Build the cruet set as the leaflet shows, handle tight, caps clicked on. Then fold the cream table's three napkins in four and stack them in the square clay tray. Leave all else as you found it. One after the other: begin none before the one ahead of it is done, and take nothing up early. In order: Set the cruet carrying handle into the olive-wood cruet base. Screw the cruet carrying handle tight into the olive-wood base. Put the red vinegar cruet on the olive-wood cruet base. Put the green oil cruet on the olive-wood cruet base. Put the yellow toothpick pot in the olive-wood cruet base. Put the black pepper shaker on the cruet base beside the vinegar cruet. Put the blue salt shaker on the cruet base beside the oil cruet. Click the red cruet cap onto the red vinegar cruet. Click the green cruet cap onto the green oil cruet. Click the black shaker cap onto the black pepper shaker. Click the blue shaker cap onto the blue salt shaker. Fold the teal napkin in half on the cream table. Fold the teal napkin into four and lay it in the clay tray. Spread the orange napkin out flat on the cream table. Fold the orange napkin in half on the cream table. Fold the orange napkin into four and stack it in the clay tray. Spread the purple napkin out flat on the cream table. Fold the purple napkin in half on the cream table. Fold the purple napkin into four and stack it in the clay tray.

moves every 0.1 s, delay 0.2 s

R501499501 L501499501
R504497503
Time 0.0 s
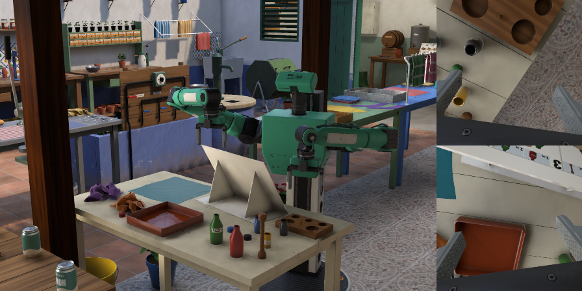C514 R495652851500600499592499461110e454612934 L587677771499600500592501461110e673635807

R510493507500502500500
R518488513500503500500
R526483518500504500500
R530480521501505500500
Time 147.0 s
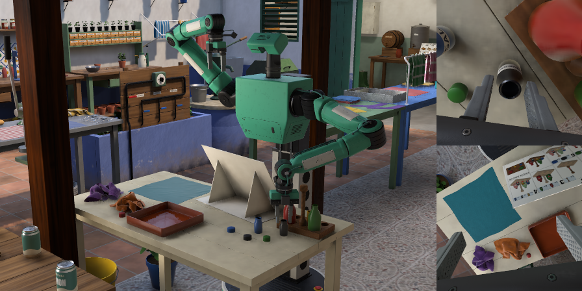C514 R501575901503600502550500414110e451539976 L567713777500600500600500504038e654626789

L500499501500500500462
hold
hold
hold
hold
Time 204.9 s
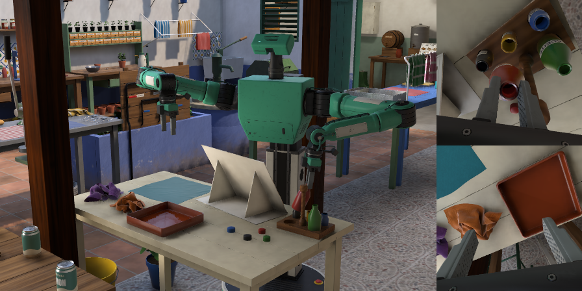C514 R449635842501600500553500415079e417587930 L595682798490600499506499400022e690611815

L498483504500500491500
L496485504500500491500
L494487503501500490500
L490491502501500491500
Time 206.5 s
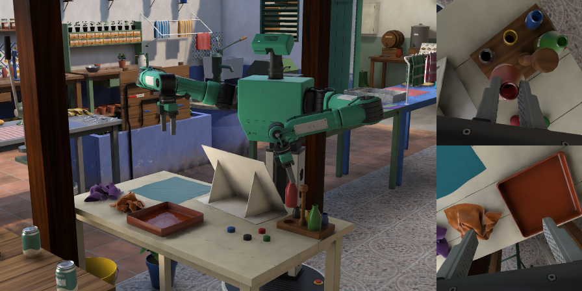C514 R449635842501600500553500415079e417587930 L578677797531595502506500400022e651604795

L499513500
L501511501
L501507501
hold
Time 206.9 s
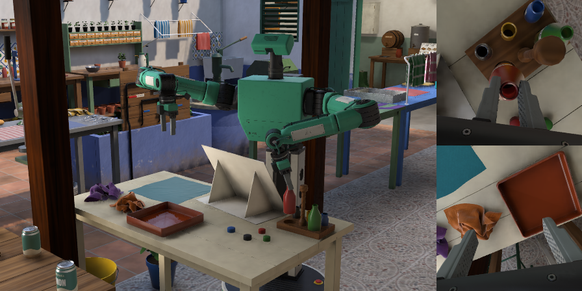C514 R449635842501600500553500415079e417587930 L576684796531595501506500400022e649607794

hold
L501499501
hold
hold
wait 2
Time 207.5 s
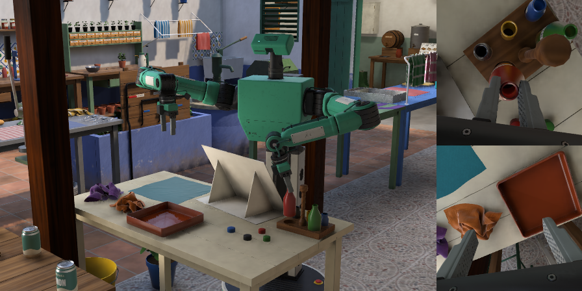C514 R449635842501600500553500415079e417587930 L576686796531595501505500400022e649608794

L502499501
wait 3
L501500500
L501502500
L501504501
L502505501
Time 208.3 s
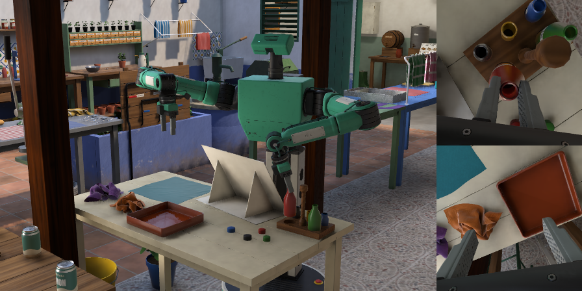C514 R449635842501600500553500415079e417587930 L576686796531595501505500400022e649608794

L502505500500500501500
L502504500
L502504501500499501500
L502504501500499501500
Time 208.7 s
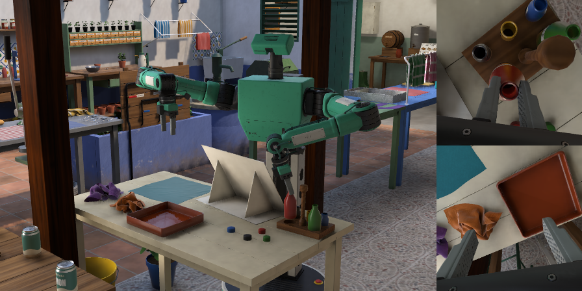C514 R449635842501600500553500415079e417587930 L577689796531595501505500400022e649610794

L501505501500500501500
L501505501
L501505501
L501504500e497501499
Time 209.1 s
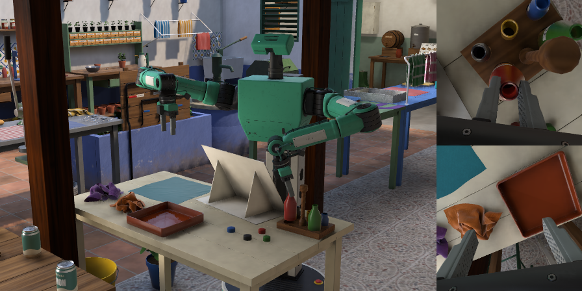C514 R449635842501600500553500415079e417587930 L577691796530596502506500400022e650611795

L501504500e496499500
L501505501
L501505501
L500504501
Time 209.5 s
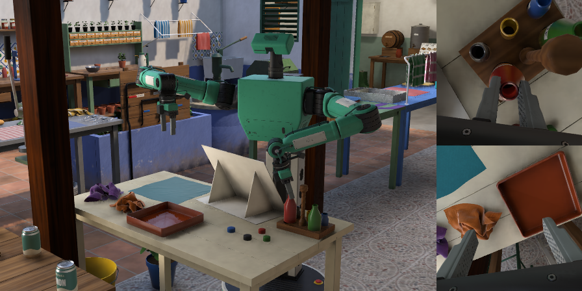C514 R449635842501600500553500415079e417586930 L577693796529596502506500400022e649611795

L500504501
L501505501
L501505501
L501505501
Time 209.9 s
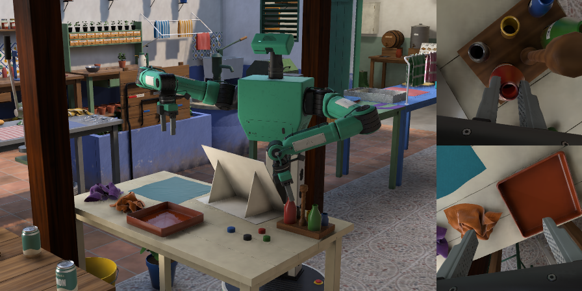C514 R449635842501600500553500415079e417586930 L577696796530596502506500400022e649612794

L501504501
L501504501
L501499501
hold
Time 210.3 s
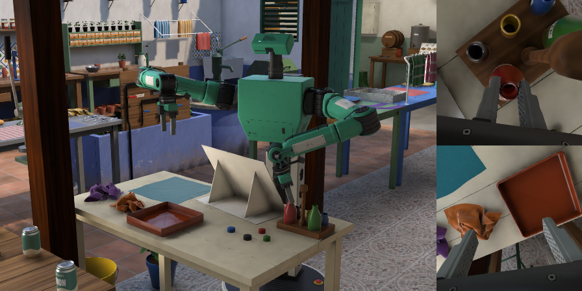C514 R449635842501600500553500415079e417586930 L577698796530596502506500400022e649614794

L501499500
hold
hold
hold
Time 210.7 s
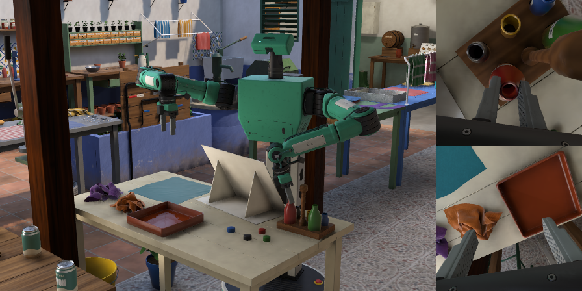C514 R449635842501600500553500415079e417586930 L577698796530596502506500400022e649614794

L501499501500500500515
hold
hold
hold
hold
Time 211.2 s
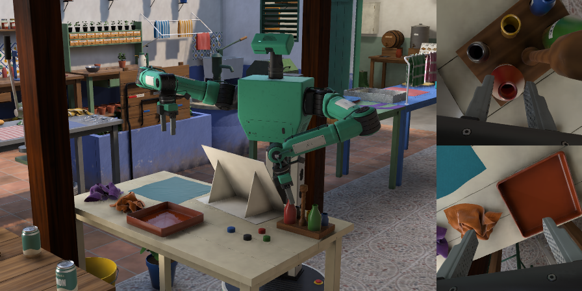C514 R449635842501600500553500415079e417586930 L577698796530596502506500400037e649614794

hold
L500492500
L498484499
L493476497
L486474494499500500506
L476480488
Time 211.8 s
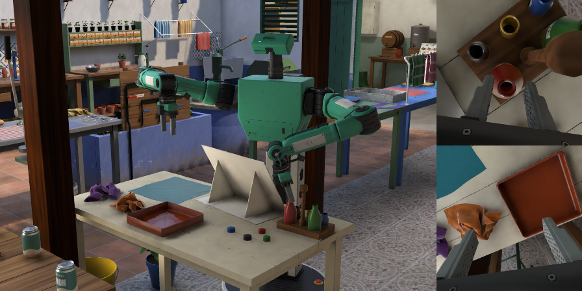C514 R449635842501600500553500415079e417586930 L577695795530596502506500400037e649612794

L468489485500500500505
L465497483e463500495
Re500500498 L464502483e462501497
L466510486
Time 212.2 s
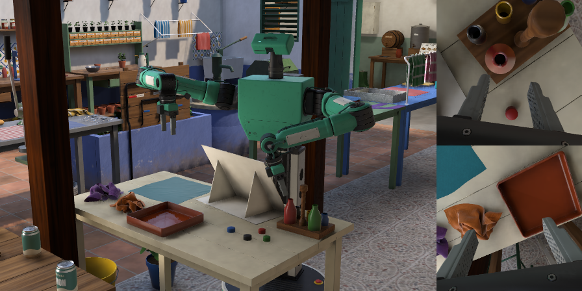C514 R449635842501600500553500415079e417586930 L568687791530596501506499400046e641610793

L469519490
L473525492499501501500
L479532495
L489537498
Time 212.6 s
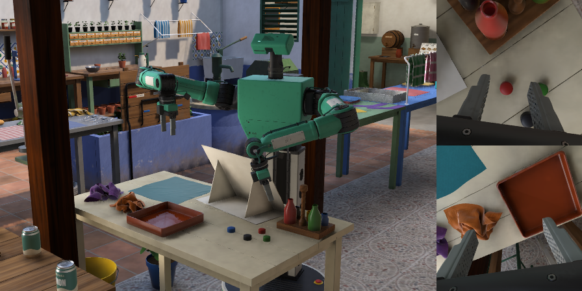C514 R448635842501600500553500415079e417586930 L553691784530595502506500400046e626612792

L497539499e488523503
L501537500e492521503
L501533500e491518503
L501525501e493514502
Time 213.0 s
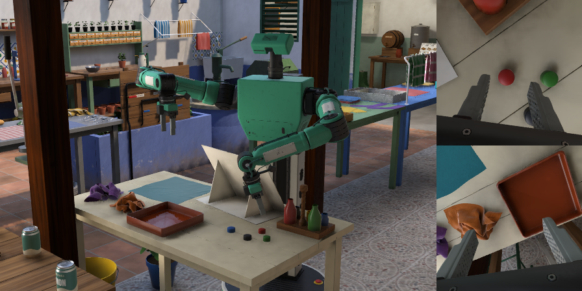C514 R448635842501600500553500415079e417586930 L547706783530596501505500400046e618621793

L501516501
L502508501
hold
hold
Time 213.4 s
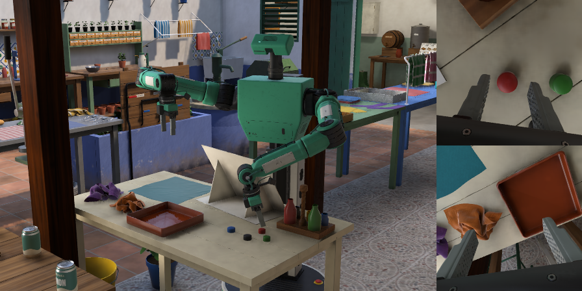C514 R448636842501600500553500415079e417587930 L547717783529596501505499400046e615627793

hold
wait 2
L501500500
L501502500
L500504500
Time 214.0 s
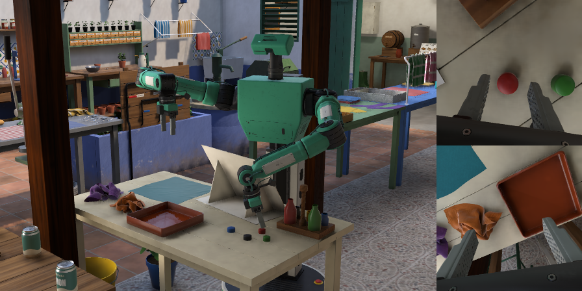C514 R448635842501600500553500415079e417587930 L547718783529596501505499400046e616627794

L500505500
L500505501501500500500
L501505501501500500497
L501505501
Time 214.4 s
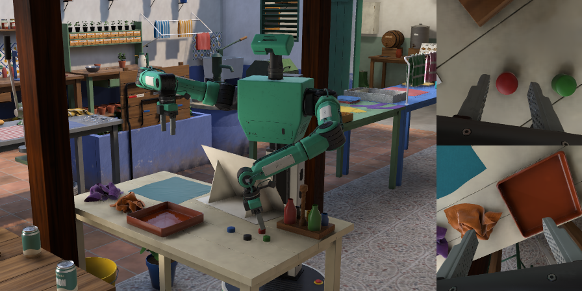C514 R448635842501600500553500415079e417587930 L547720782529596501505499400046e615628794

L501506500
L501505500
L501505500
L501505501
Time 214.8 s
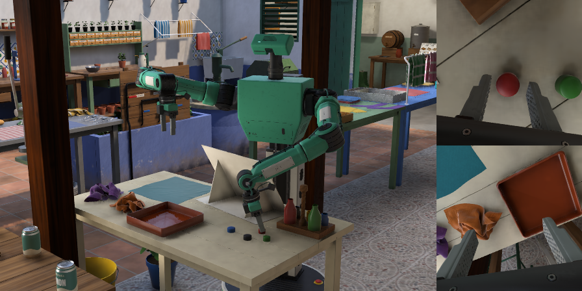C514 R449635842501600500553500415079e417587930 L546722782529596502505500400043e614630794

L501505501500500500497
L501505500
L501504500
L501503501
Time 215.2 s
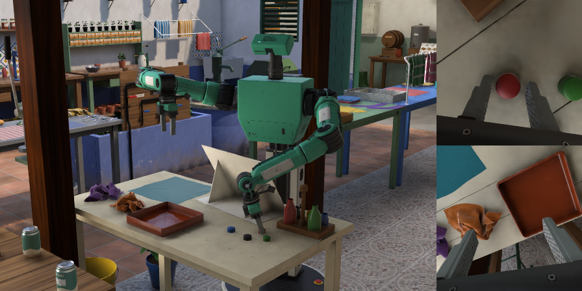C514 R449635842501600500553500415079e417587930 L546725782529596502505500400040e614632795

L501499501
hold
hold
hold
hold
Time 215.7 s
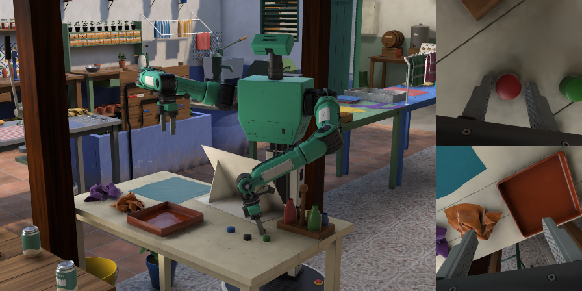C514 R449635842501600500553500415079e417587930 L546726782530596502505500400040e613632795

hold
L501499500500500500460
hold
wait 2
L502499501
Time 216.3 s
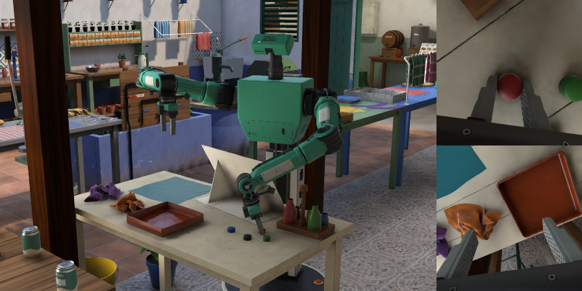C514 R449635842501600500553500415079e417587930 L546726782530596502505500400028e613632795

hold
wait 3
L501493501
L501485500
L501476500
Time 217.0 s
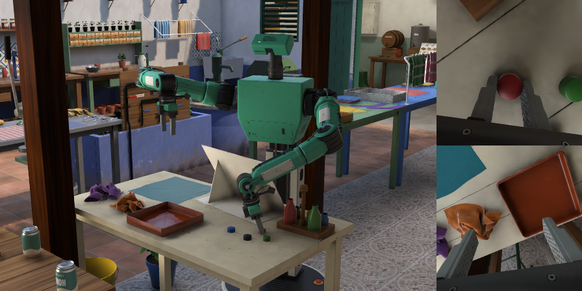C514 R448635842501600500553500415079e417587930 L546725782530596502505500400028e613632795

L501470501
L501465500
L501463500e505480497
L501462500e503478497
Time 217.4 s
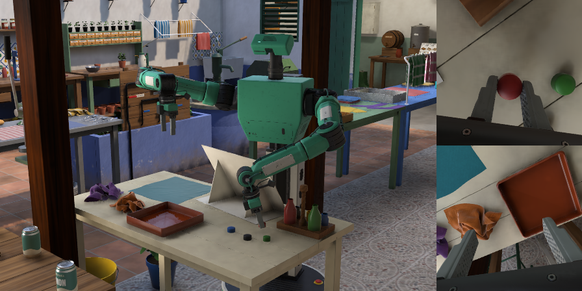C514 R449635842501600500553500415079e417587930 L546717782529596502505500400028e616628794

L502463501
L507464503
L512466505
L520471508
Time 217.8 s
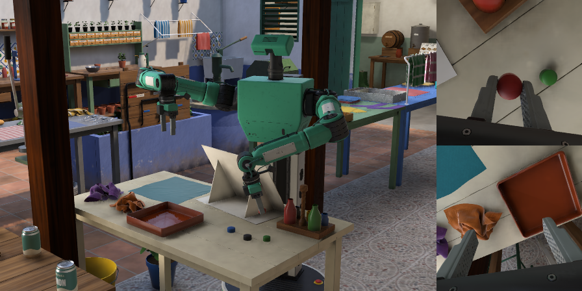C514 R448636842501600500553500415079e417587930 L546702782529596502505500400028e618619792

L526476511
L529480513
L530482514e527488501
L531486514e529489502
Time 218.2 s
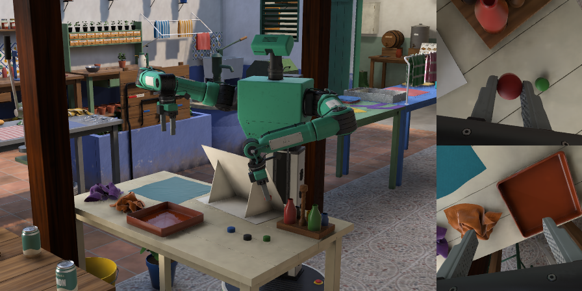C514 R449635842501600500553500415079e417587930 L553689785529596501505500400028e628613792

L533491515e530494503
L534498516e530499504
L532505515e527502504
Re500501498 L523514511
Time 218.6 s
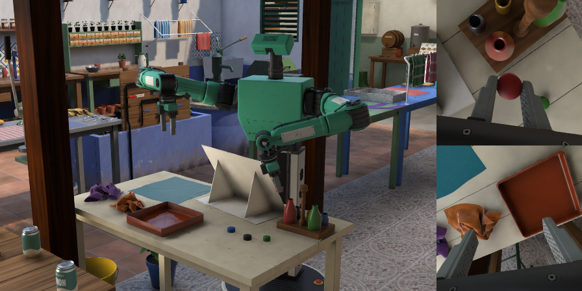C514 R449635842501600500553500415079e417587930 L566684791529596501505500400028e640608793

L514520507e508511501
L506520503e501510499
L501513501e498505499
L501508501e498503500
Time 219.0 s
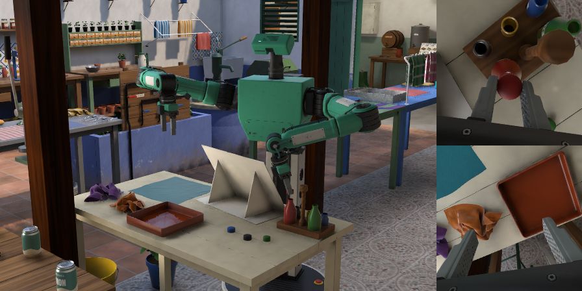C514 R449636843501600500553500415079e417587930 L576689796530596502505500400028e649611794

Le499502499
L500498501500500501500
hold
hold
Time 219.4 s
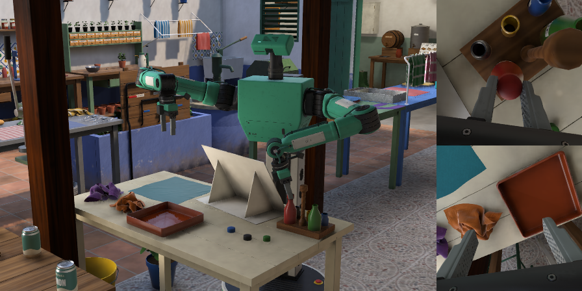C514 R449635842501600500553500415079e417587930 L576693796530596502505500400028e649612794

L501500501
L501501501
L501502501
hold
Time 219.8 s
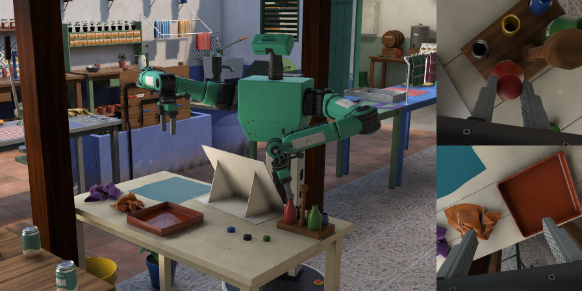C514 R449635842501600500553500415079e417587930 L576693796529596502505500400028e649613794

L501501501
L501502501
hold
L501501500
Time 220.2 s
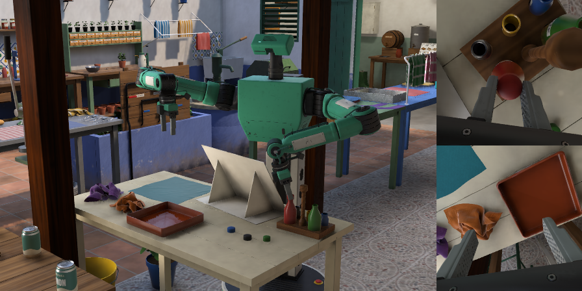C514 R449635842501600500553500415079e417587930 L576694796529596502505500400028e649613794

L501502500
L501502501
L500502501
L500501501
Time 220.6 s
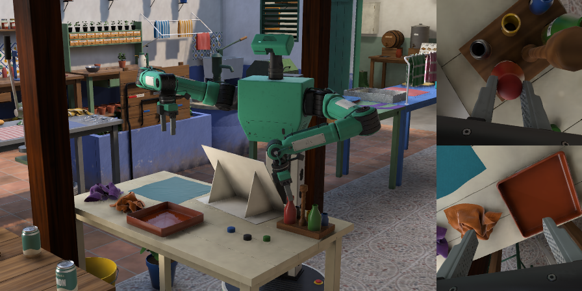C514 R449635842501600500553500415079e417587930 L576695796529596502505500400028e649614794

L501501501
L501501501
L501502501
L501502500
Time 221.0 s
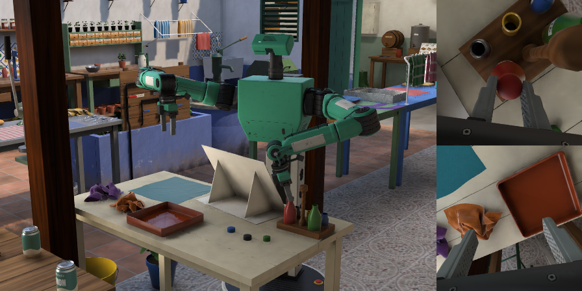C514 R449635842501600500553500415079e417587930 L576696796529596502505500400028e649614794

L501502500
L501501501
L501499501
hold
hold
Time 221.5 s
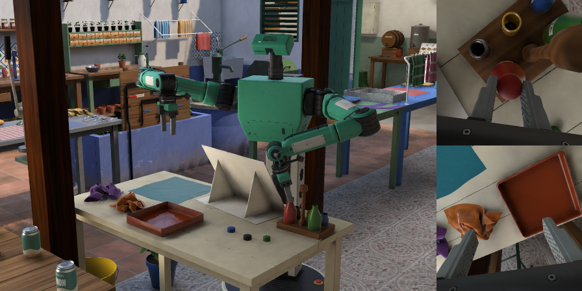C514 R449635842501600500553500415079e417587930 L576697796529596502505500400028e649615794

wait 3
L500501501
L500503501
L501506501
L501507501
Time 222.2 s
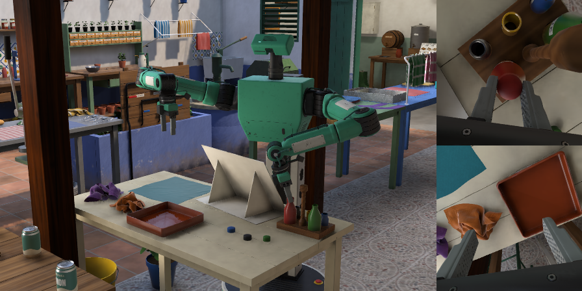C514 R449635842501600500553500415079e417587930 L576697796529596502505500400028e649615794

hold
hold
L501507500
hold
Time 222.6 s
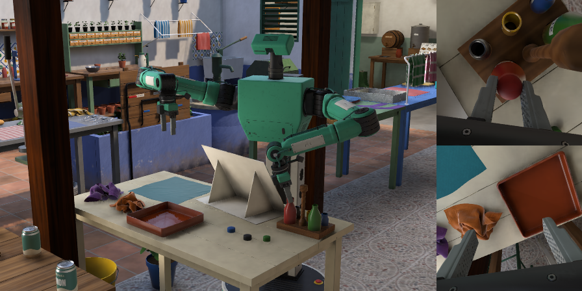C514 R449635843501600500553500415079e417587930 L576697796529596502505500400028e648615794

hold
L501506501
L501507501
hold
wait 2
